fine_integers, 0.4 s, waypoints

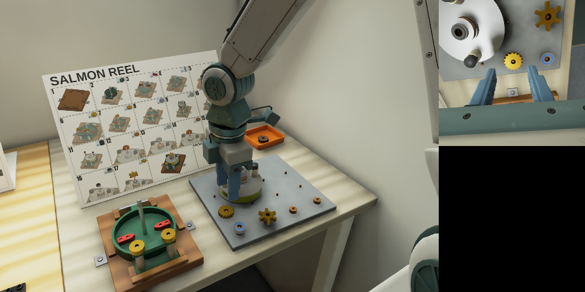R 470 6 862, -1 0 -100, -100 9 1, 43. Base. Camera 53 256 1268, 74 -41 -53, -49 -87 -1
46983,606,86217,21118,-23181,-130,4295,0,0,0

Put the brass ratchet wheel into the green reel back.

46801,1015,80993,22009,-22331,-126,4295,0,-1,3
